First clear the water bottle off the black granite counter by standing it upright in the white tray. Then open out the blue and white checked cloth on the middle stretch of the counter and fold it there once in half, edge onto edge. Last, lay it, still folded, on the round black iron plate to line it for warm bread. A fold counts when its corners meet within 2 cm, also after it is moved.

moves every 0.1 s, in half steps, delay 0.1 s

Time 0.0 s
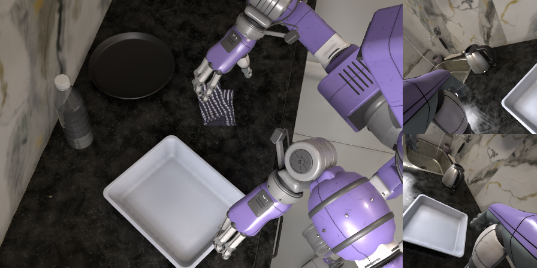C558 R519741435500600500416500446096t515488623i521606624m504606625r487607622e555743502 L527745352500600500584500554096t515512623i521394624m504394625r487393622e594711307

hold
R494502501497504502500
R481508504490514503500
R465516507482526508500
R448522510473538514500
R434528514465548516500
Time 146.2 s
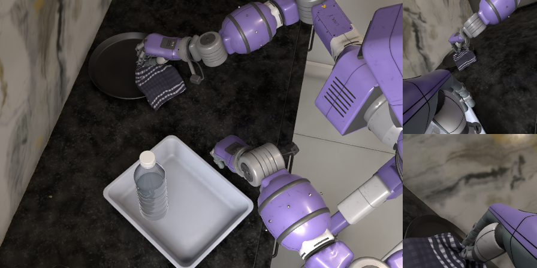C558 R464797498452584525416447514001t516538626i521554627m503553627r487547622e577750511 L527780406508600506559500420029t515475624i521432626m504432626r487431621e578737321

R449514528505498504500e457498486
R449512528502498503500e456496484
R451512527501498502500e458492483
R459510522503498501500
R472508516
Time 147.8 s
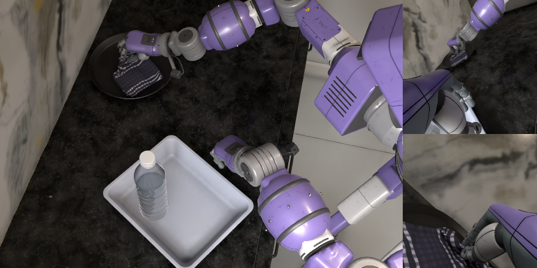C558 R453805506456587523413452512001t516538626i521554627m503553627r487547622e564748507 L527780406508600506559500420029t515475624i521432626m504432626r487431621e578737321

R503508501482500466500
R499506498485500474500
R499502498493498488500
hold
R500502500
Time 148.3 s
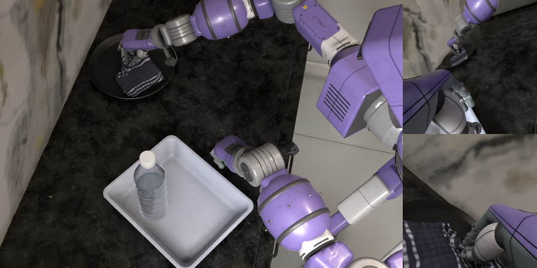C558 R454807506474596513405472515001t516538626i521554627m503552626r487547621e560744505 L527780406508600506559500420029t515475624i521432626m504432626r487431621e578737321

hold
R496502500
R488502503
R480504505
R476504507499500498500
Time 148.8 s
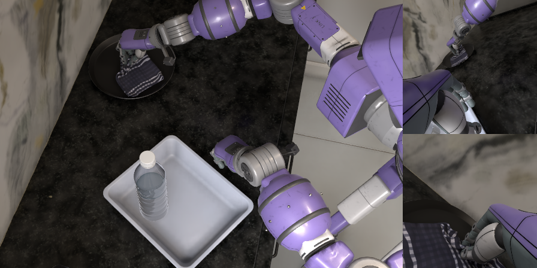C558 R452807506474596513405472515001t516538626i521554627m503552626r487547621e559744505 L527780406508600506559500420029t515475624i521432626m504432626r487431621e578737321

R475504508497500495500
R474504511496502493500
R473506509496502493500
R475506508498500492500
R482504506499500494500
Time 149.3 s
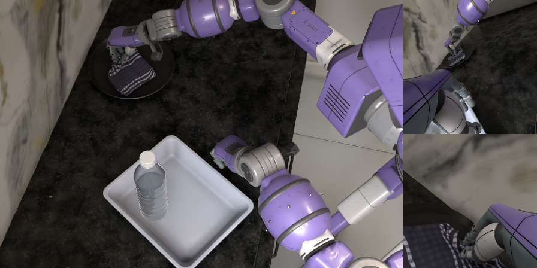C558 R445808508480597510404478516001t516537626i521554627m503552626r487547621e549744498 L527780406508600506559500420029t515475624i521432626m504432626r487431621e578737321

hold
R498504501
hold
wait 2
R499504503497500495500
R498504501492498486500
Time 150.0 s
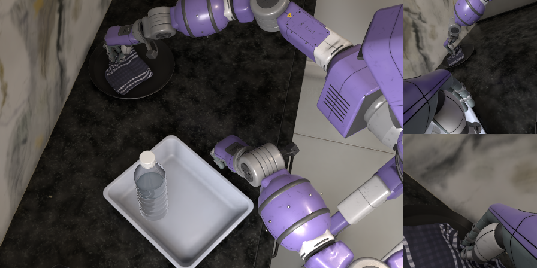C558 R444808508481598510404479517001t516537626i521554627m503552626r487547621e548744497 L527780406508600506559500420029t515475624i521432626m504432626r487431621e578737321

R498506501489498481500
R496506500489500481500
R497506499492500486500
hold
R502506499
